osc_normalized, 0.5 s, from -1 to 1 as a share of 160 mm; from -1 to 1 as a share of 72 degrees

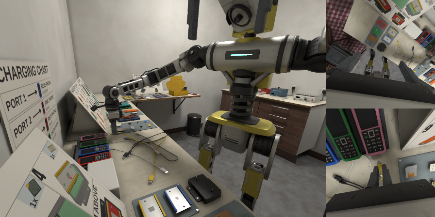R 397 -470 47, 0 0 -100, -36 -93 0, 11. L 449 57 447, 0 0 -100, 0 -100 0, 110. Base. Camera 736 181 380, -71 -65 -28, -68 73 2

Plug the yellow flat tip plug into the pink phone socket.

[0.027, -0.015, -0.017, 0.001, 0.001, -0.002, 0.99, 0.000, 0.000, 0.000, 0.000, 0.000, 0.000, -1.00, 0.002, 0.000, 0.000]
